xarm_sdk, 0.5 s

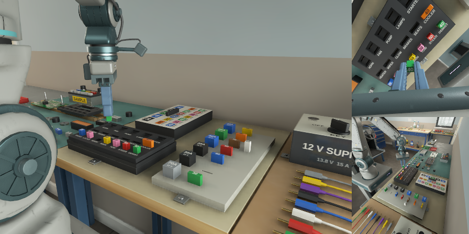R 365 168 122, 0 0 -100, -72 -70 0, 13. Base. Camera -12 -294 275, 79 54 -29, 57 -82 0
arm.set_servo_cartesian([365.1, 167.7, 121.8, -179.8, 0.1, -45.9])
arm.set_gripper_position(98)
base.move(0.0, 0.0, 0.0)

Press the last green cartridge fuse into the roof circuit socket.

arm.set_servo_cartesian([356.7, 201.9, 83.9, -180.0, 0.0, -9.4])
arm.set_gripper_position(0)
